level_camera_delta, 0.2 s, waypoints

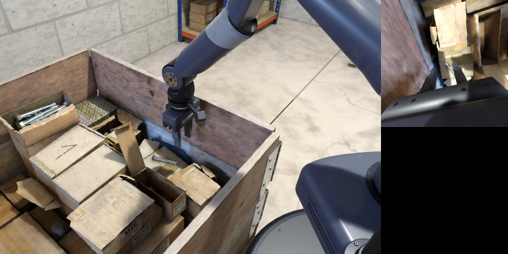R -16 591 673, 3 100 4, -60 5 -80, 40. Camera 884, 1 63 77, 100 -1 0

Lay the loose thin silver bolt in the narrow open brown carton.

R484543516501483500500
